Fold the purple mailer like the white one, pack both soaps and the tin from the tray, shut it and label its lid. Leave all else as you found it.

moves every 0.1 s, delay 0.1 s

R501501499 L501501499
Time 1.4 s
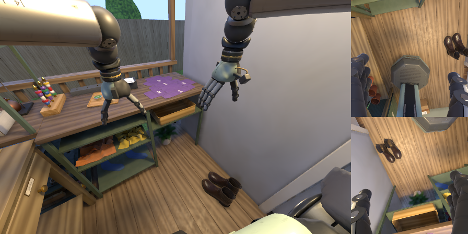C538 R541559355500600499405500470126t500425645i523574647m500574647r477574647e587489296 L446572350500600499595500530126t500576645i523426647m500426647r477426647e421496278 E482538

E509500
E533500
E566500
E598500
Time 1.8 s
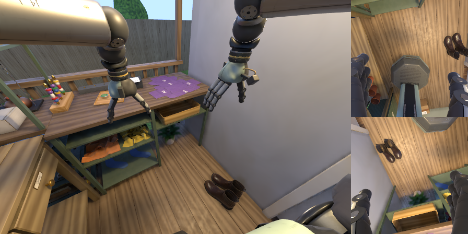C538 R550559351500600499403500477126t500425645i523574647m500574647r477574647e591489289 L455572354500600499597500523126t500576645i523426647m500426647r477426647e424496283 E486538

E621500
E632500
E627500
E608500
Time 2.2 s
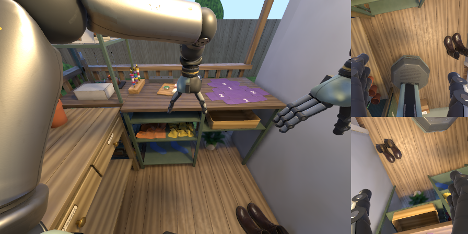C538 R601559310500600499404500528126t500425645i523574647m500574647r477574647e606489235 L519572359499600499596500472126t500576645i523426647m500426647r477426647e458496313 E516538

E576500
hold
hold
hold
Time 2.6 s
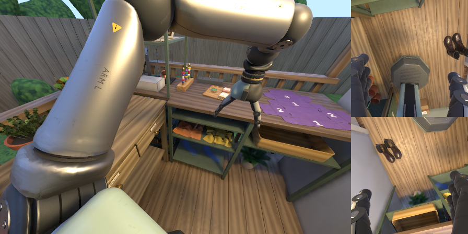C538 R620559273499600499418500557126t500425645i523574647m500574647r477574647e601489201 L558572345499600500582500443126t500576645i523426647m500426647r477426647e485496321 E534538

hold
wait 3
E494503
E474513
E444529
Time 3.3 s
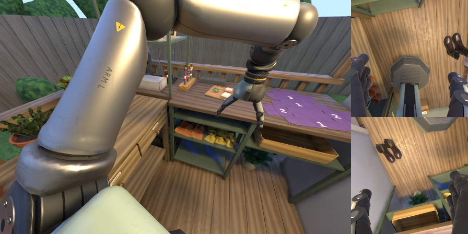C538 R620559273499600499417500556126t500425645i523574647m500574647r477574647e601489201 L557572346499600500582500443126t500576645i523426647m500426647r477426647e485496321 E534538

E410546
E382560
E365569
E361572
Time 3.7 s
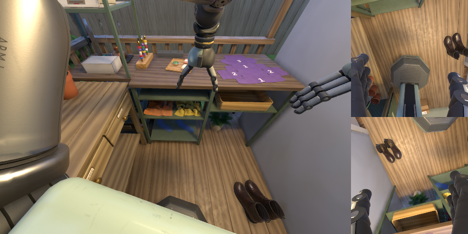C550 R595556319500600499402500521126t500425645i523574647m500574647r477574647e605485245 L510569362500600499598500479126t500576645i523426647m500426647r477426647e452493312 E512550

E370567
E392556
E425538
hold
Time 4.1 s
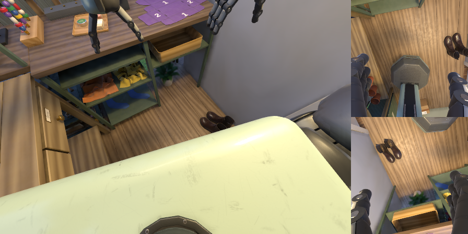C566 R538553362500600499406500467126t500425645i523574647m500574647r477574647e585482304 L443566355500600499595500533126t500576645i523426647m500426647r477426647e420489282 E481566

hold
hold
hold
hold
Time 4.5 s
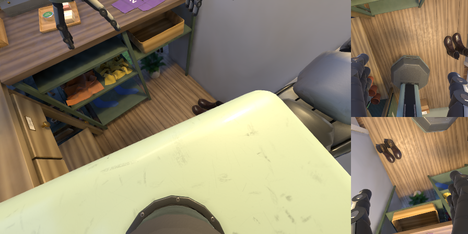C568 R526552366501600499409500458126t500425645i523574647m500574647r477574647e578482313 L432565350500600499591500542126t500576645i523426647m500426647r477426647e416489275 E475569

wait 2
Lt500511494i500502499m500502499r500502499
Lt500516490i500513504m500513504r500513504
Lt500517489i500518505m500518505r500518505
Li500518504m500518504r500518504
Li500519503m500519503r500519503
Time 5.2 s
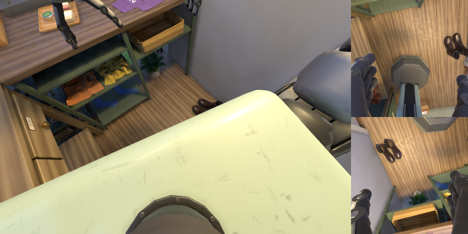C568 R526552366501600499409500458126t500425645i523574647m500574647r477574647e578482313 L432565350500600499591500542126t500590637i523439650m500439650r477439650e416489275 E475569

Li500519502m500519502r500519502
Li500519501m500519501r500519501
Li500519500m500519500r500519500
Li500518499m500518499r500518499
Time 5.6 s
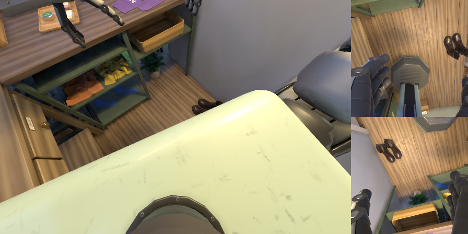C568 R526552366501600499409500458126t500425645i523574647m500574647r477574647e578482313 L432565350500600499591500542115t500594633i523461652m500461652r477461652e416489275 E475569

Lt500501499i500518497m500518497r500518497
Lt500502499i500518496m500518496r500518496
Li500518495m500518495r500518495
Li500517494m500517494r500517494
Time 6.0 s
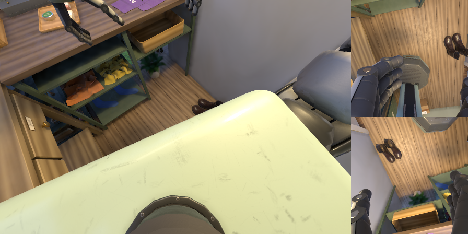C568 R526552366501600499409500458126t500425645i523574647m500574647r477574647e578482313 L432565350500600499591500542096t500596632i523482649m500482649r477482649e416489275 E475569

Lt500502499i500516494m500516494r500516494
Lt500502498i500512494m500516492r500512494
L502502499t500502499i500508495m500515492r500508495
Li500505496m500515491r500505496
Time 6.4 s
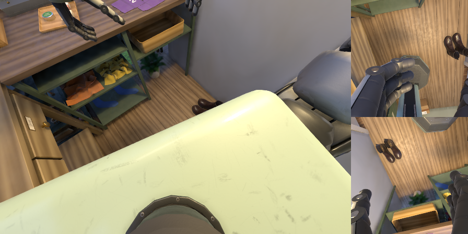C568 R526552366501600499409500458126t500425645i523574647m500574647r477574647e578482313 L432565350500600499591500542078t500598631i523500642m500502641r477500642e416489275 E475569

L501501499i500504496m500513491r500504496
Li500504495m500509492r500504495
Lm500505494
Rt500487493i500497500m500497500r500497500 Li500502497m500503495r500502497
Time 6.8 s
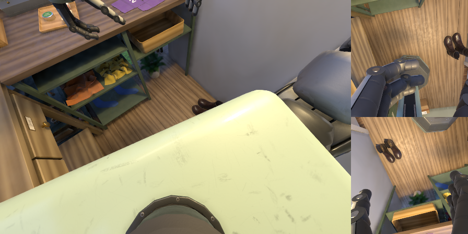C568 R526552366501600499409500458126t500425645i523574647m500574647r477574647e578482313 L432565349500600499591500542064t500598631i523505637m500516631r477505637e416489275 E475569

Rt500483490i500484505m500484505r500484505 Lm500503494
Rt500483489i500482505m500482505r500482505 Lm500503495
Ri500482504m500482504r500482504 Lm500502494
Ri500481503m500481503r500481503 Lm500502495
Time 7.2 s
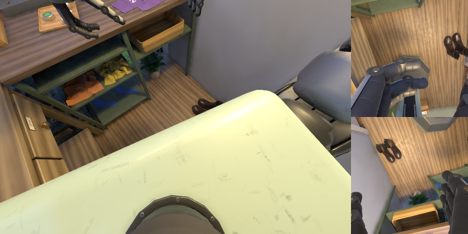C568 R526552366501600499409500458126t500410637i523560651m500560651r477560651e578482313 L432565349500600499591500542061t500598631i523507635m500520625r477507635e416489275 E475569

Ri500481502m500481502r500481502 Lm500501495
Ri500481501m500481501r500481501 Lm500501495
Ri500481499m500481499r500481499 Lm500501495
Ri500482498m500482498r500482498 Lm500501495
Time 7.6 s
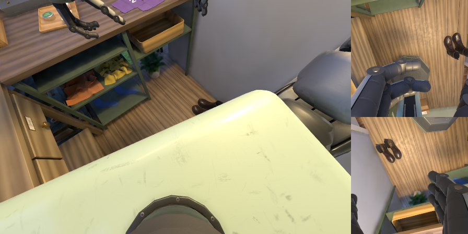C568 R526552366501600499409500458114t500406633i523538653m500538653r477538653e578482313 L432565349500600499591500542059t500598631i523507635m500521618r477507635e416489275 E475569

Rt500499499i500482497m500482497r500482497 Lm500501495
Rt500498499i500482496m500482496r500482496 Lm500501495
Ri500483495m500483495r500483495 Lm500501495
Rt500498499i500483494m500483494r500483494 Lm500500495
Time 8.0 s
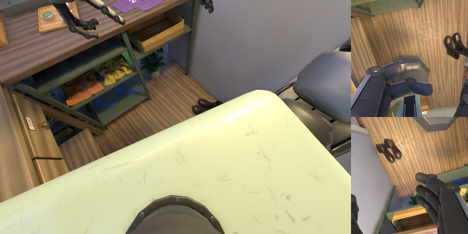C568 R526552366501600499409500458094t500404632i523516649m500516649r477516649e578482313 L432565349500600499591500542058t500598631i523507635m500523612r477507635e416489275 E475569

Rt500498498i500486494m500484493r500486494 Lm500500495
Ri500490494m500484492r500490494 Lm500500495
R501503499i500493495m500485491r500493495 Lm500500495
Rt500499499i500495495m500485490r500495495 Lm500500495
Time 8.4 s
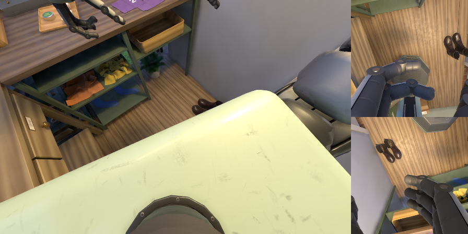C568 R526552366501600499409500458076t500402631i523500642m500497641r477500642e578482313 L432565349500600499591500542058t500598631i523507635m500523606r477507635e416489275 E475569

Ri500495495m500489491r500495495 Lm500499495
Ri500496495m500492492r500496495 Lm500499495
Ri500497496m500495494r500497496 Lm500499495
Rm500496494
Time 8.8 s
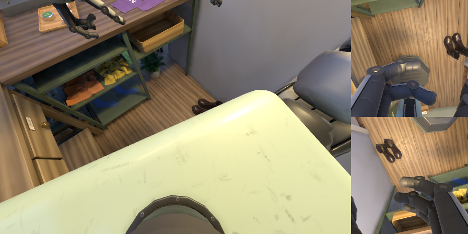C568 R526552366501600499409500458064t500402630i523495636m500484631r477495636e579482313 L432565349500600499591500542059t500598631i523507635m500522600r477507635e416489275 E475569

R502498499m500497495 L501498499
R501494499m500498494e498490497 L501494499e503490498
R501489500m500498495e498484498 L501489499e503484499
R501485500m500498495e498479498 L501484500e502479499
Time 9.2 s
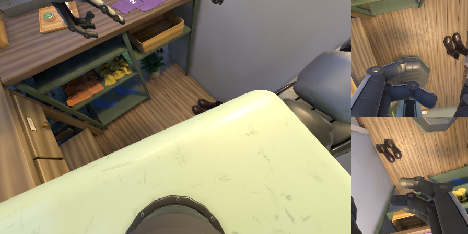C568 R526552366500600499409500458060t500402630i523493635m500480624r477493635e579483312 L432565349500600499591500542059t500598631i523507635m500522597r477507635e416489275 E475569

R501481499m500499495e498477497 L501481500e503477499
R501476499m500499495e496474496 L501476499e505475498
R501475499m500499495e494474495 L501474499e507474497
R501478499m500499495e496475496 L501477499e506476498
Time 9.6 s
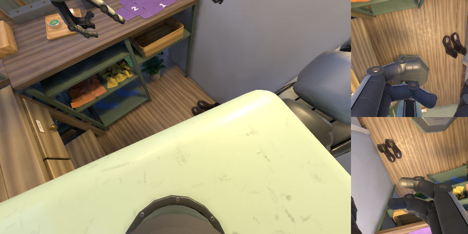C568 R526551366500600499409500458058t500402630i523493635m500478617r477493635e578483312 L432564349500600499591500542059t500598631i523507635m500522597r477507635e416490275 E475569

R501480500m500499495e497476497 L501480499e504477499
R501481500m500499495e497477497 L501481500e503477499
R501481500m500500495e497477497 L501480500e504477498
R501481499m500500495e497477497 L501481499e504477498
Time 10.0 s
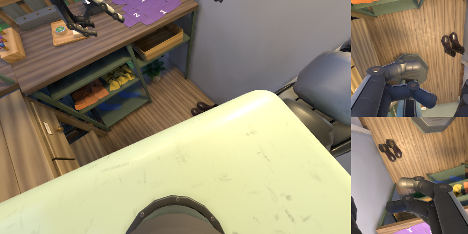C568 R526551366500600499409500458057t500402630i523493635m500477612r477493635e578482312 L432564350500600499591500542059t500598631i523507635m500522597r477507635e417489275 E475569

R501482499m500500495e498478498 L501482499e503478498
R501482499m500500495e497477497 L501481499e503478499
R501483500m500500495e497477497 L501482500e503478499
R501481500m500501495e497477497 L501481500e504477498
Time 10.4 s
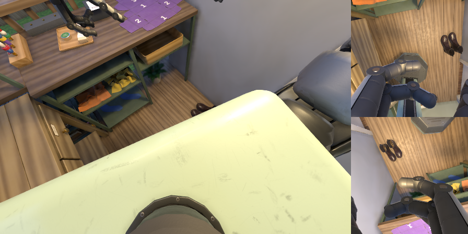C568 R526551366500600499409500458057t500402630i523493635m500477605r477493635e578482312 L432563349500600499591500542059t500598631i523507635m500522597r477507635e417489275 E475569

R501482499m500501495e498478498 L501482499e503477498
R501482499m500501495e498477497 L501481499e503477498
R501482500e497477497 L501481499e503478499
R501480500m500500498e496476497 L501480499e504477498
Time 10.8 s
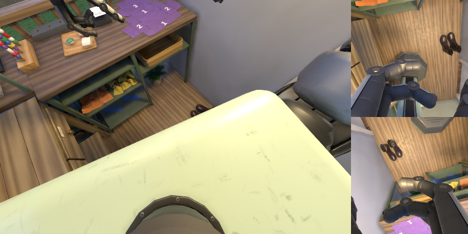C568 R526551366500600499409500458058t500402630i523493635m500478599r477493635e578482312 L432564350500600499591500542059t500598631i523507635m500522597r477507635e417489275 E475569

R501481499m500500499e497477497 L501481499e503477498
R501480499e497477497 L501480499e504477499
R501482499e498477498 L501481500e503478499
R501481499e498477497 L501481500e504477499
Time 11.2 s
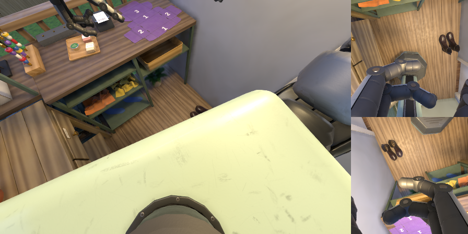C568 R526550366500600499409500458058t500402630i523493635m500478598r477493635e578482312 L432564349500600499591500542059t500598631i523507635m500522597r477507635e417489274 E475569

R501482500e498478498 L501482499e503477498
R501485500e499478499 L501485499e501478499
R502491499e500483499 L501490499e500483500
R502496499e499490498 Le502490499
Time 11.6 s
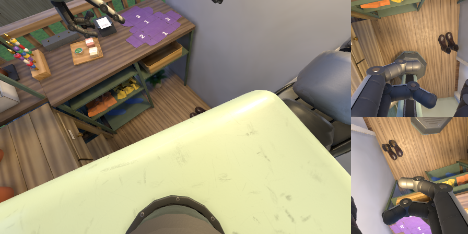C568 R526552366501600499409500458058t500402630i523493635m500478598r477493635e578482313 L432565350500600499591500542059t500598631i523507635m500522597r477507635e416489275 E475569

L501500499
hold
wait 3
R501501500
R502502501
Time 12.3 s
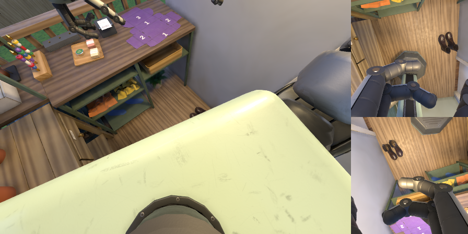C568 R526552366501600499409500458058t500402630i523493635m500478598r477493635e579482313 L432565349500600499591500542059t500598631i523507635m500522597r477507635e416489275 E475569

R504504502
R507505503500501501500
R510507504501502502500 L502500500
R512509506501502502500
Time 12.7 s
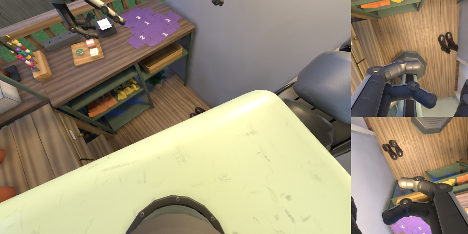C568 R527553367500600499409500459058t500402630i523493635m500478598r477493635e580483313 L432565349500600499591500542059t500598631i523507635m500522597r477507635e416489275 E475569

R514511507500502502500
R516513508500502502500 L501501499
R518515509501503502500
R520518510501503502500
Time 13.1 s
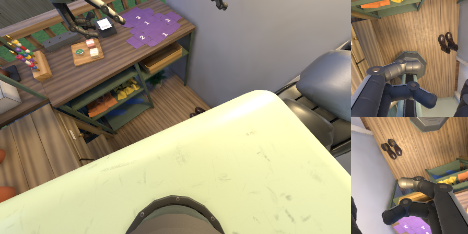C568 R533558370497600500408497461058t500402630i523493635m500478598r477493635e585486314 L432565350500600499591500542059t500598631i523507635m500522597r477507635e416488275 E475569

R522521510501503503500
R523525510500504503500
R524527509500504503500e521519504
R524531508501504503500e523523504
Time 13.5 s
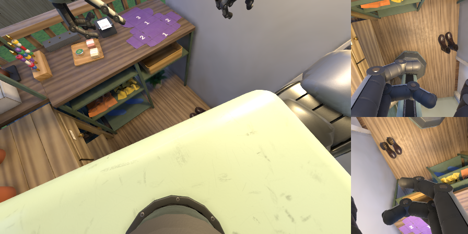C568 R541566375493600500406493466058t500402630i523493635m500478598r477493635e594493316 L432565350500600499591500542059t500598631i523507635m500522597r477507635e416488275 E475569

R524535507500505503500e524524502
R524538505500505503500e523526501
R522541503500505504500
R520545501500505504500
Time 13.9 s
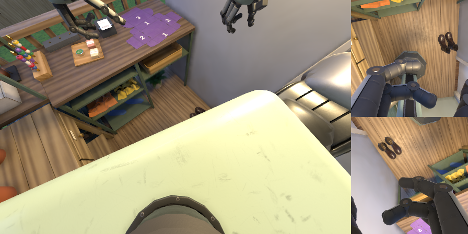C568 R552581378488599501404489473058t500402630i523493635m500478598r477493635e605505318 L432566349500600499591500542059t500598631i523507635m500522597r477507635e416489275 E475569

R519548499499505504500
R516552496499505504500
R513555492499505504500
R509555489498504505500e520544494
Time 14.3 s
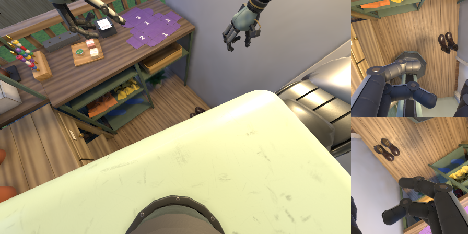C568 R559602377481598501404482480058t500402630i523493635m500478598r477493635e615521317 L432565350500600499591500542059t500598631i523507635m500522597r477507635e416489275 E475569

R506557485498503505500e518550493
R501557482498501505500e514550492
R493555480498497507500e510549490
R486549480498492508500e506545492
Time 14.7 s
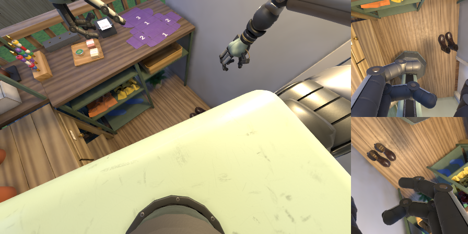C568 R561626371474596498405474485058t500402630i523493635m500478598r477493635e623543315 L432566350500600499591500542059t500598631i523507635m500522597r477507635e415489275 E475569

R480537483499489508500e500538498
R478528486499487508500e496532503
R473521490500485508500e493524506
R473520488501483507500e492519508
